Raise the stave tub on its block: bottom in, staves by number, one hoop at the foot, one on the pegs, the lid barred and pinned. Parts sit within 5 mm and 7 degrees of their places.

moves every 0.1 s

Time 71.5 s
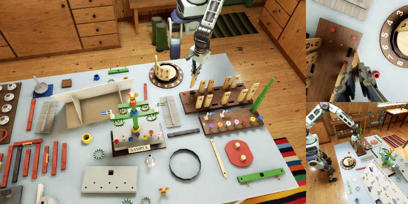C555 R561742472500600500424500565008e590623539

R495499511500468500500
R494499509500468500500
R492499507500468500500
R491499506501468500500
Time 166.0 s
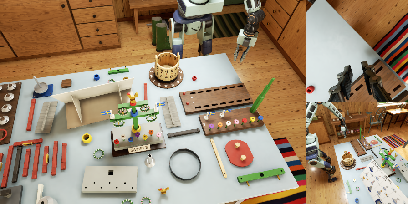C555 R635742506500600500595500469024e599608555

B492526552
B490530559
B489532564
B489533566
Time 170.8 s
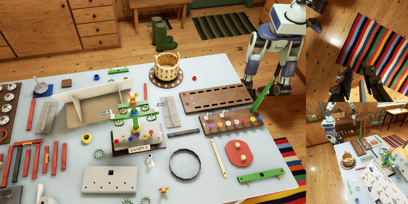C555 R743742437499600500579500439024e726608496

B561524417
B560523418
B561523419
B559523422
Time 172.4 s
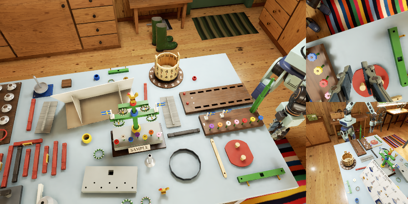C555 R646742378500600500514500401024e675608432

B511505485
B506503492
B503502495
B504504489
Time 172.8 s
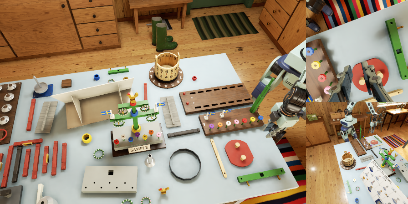C555 R642742377500600500511500401024e671608430

B509509476
B516514461
B522519449
B525522440
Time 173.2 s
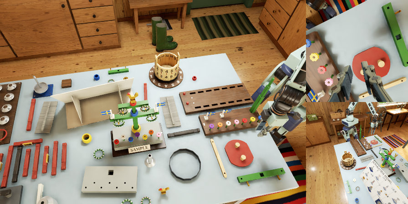C555 R630742379499600500500500400024e665608428

B528524433
B530525428
B530525428
B529524429
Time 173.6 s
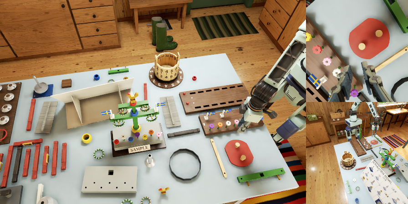C555 R607742385500600500479500402024e652608425

B527523434
B524520442
B519516453
B513512466
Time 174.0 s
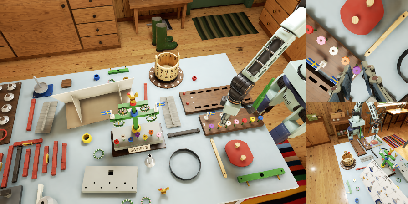C555 R589742394500600500462500408024e641608426

B508507480
hold
hold
hold
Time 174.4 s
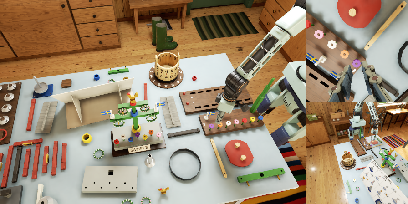C555 R586742396500600500459500409024e638608426

hold
hold
hold
R494501496
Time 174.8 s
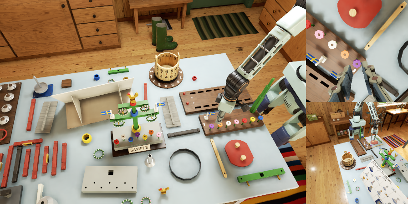C555 R586742396500600500459500409024e639608426

R486503490
R474506482500499500500
R464508475
R456509469500498500500
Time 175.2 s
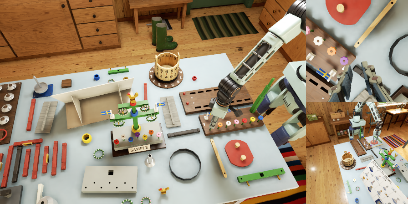C555 R575744388500600500460500409024e632616422

R453511467
R453519468499499500500
R457528470499499500500
R469538478
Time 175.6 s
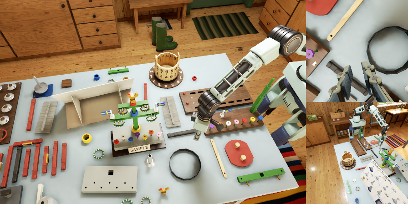C555 R555752375501600500462501408024e621639413

R481542486500499502500
R490535493
R496522498
R499510500499500501500
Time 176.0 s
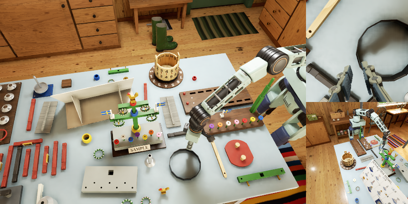C555 R550766371500600501463501407024e617655409

hold
hold
hold
hold
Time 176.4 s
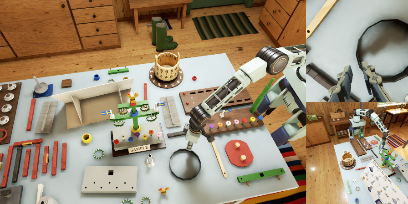C555 R550767371500600500463500407024e617656409

hold
R500500501
hold
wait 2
R501505498
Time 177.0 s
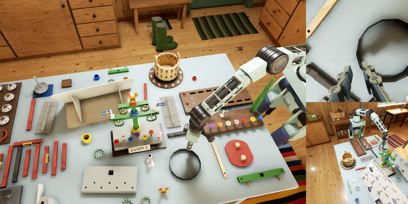C555 R550767371500600500463500407024e617655409

R502512496
R503520495
R503524496
R501521498
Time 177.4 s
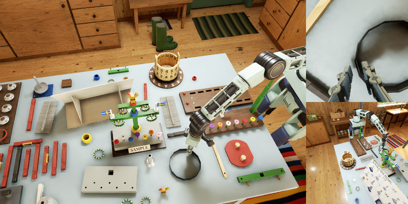C555 R551776369500600500463500407024e617661408

R500515499
R500508500
hold
hold
hold
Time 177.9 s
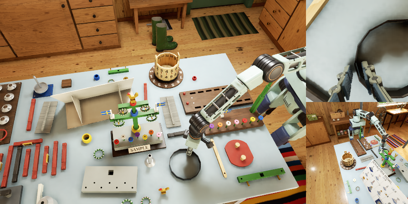C555 R551779369500600500463500407024e616664407

R499500500500500500476
hold
hold
hold
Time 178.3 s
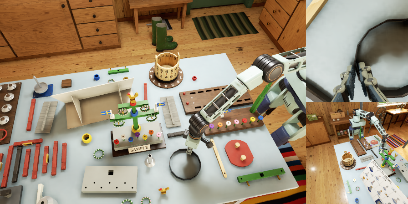C555 R551779369500600500463500407005e616664407

hold
hold
hold
hold
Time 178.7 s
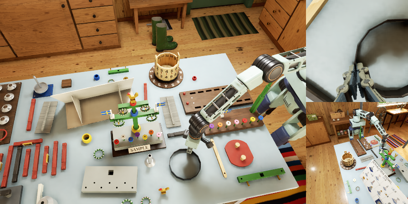C555 R551779369500600500463500407002e616664407

hold
hold
R500495500
R500487500
R500474500
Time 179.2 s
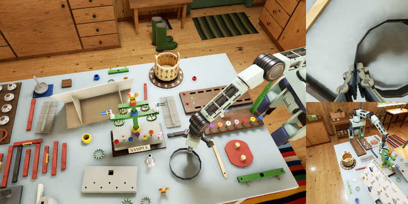C555 R551775369500600501463501407002e617663407

R500462500
R502451503499503500500
R504445507499507500500
R508449514499514500500
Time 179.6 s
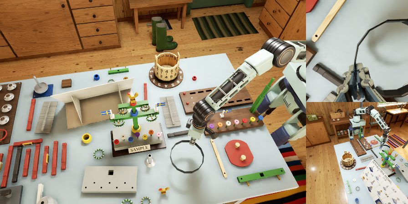C555 R552754371499600500456500410002e619646410

R511457521500519499500
R513469524500522499500
R513477524500523500500e514468508
R513484524499523500500e514472507
